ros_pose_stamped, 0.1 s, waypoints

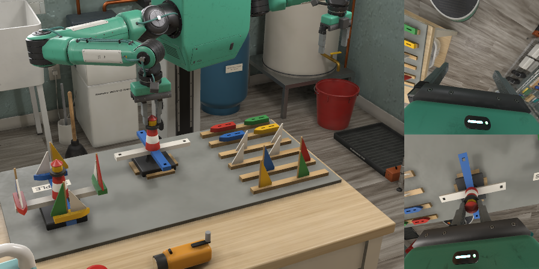R 418 -481 1014, 1 -1 -100, -28 -96 0, 30. L 471 261 1095, 0 1 -100, 0 100 1, 110. Base. Camera 1748 -1349 1833, -68 55 -48, 62 78 1
right_pose: {position: {x: 0.4184, y: -0.4807, z: 1.0137}, orientation: {x: 0.990, y: -0.143, z: 0.004, w: 0.003}}
right_gripper: {position: 0.0295}
left_pose: {position: {x: 0.4705, y: 0.2609, z: 1.0945}, orientation: {x: 0.000, y: -1.000, z: -0.003, w: 0.002}}
left_gripper: {position: 0.1100}
base: {forward: 0.0000, left: 0.0000, turn_left: 0.000}

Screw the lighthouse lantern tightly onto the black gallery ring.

right_pose: {position: {x: 0.4191, y: -0.4797, z: 1.0133}, orientation: {x: 0.936, y: -0.352, z: 0.003, w: -0.001}}
right_gripper: {position: 0.0005}
left_pose: {position: {x: 0.4704, y: 0.2615, z: 1.0942}, orientation: {x: 0.000, y: -1.000, z: -0.001, w: 0.000}}
base: {forward: -0.0001, left: -0.0001, turn_left: -0.001}
